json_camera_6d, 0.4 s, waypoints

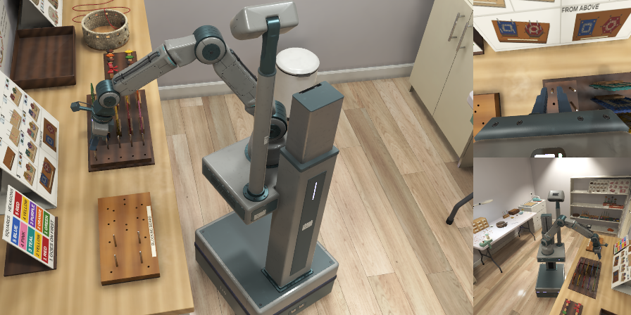R -487 -46 1916, -37 69 62, -19 -71 68, 18. Base. Camera 1458, 4 -70 -71
{"arm": {"position": [-0.487, -0.046, 1.916], "rotation": [-0.909, -0.131, -0.395, -0.193, -0.708, 0.680], "gripper": 0.018}, "base": [0.000, 0.000, 0.000]}

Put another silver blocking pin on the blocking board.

{"arm": {"position": [-0.487, -0.025, 1.936], "rotation": [-0.909, -0.132, -0.395, -0.192, -0.708, 0.679], "gripper": 0.018}, "base": [0.000, 0.000, 0.000]}
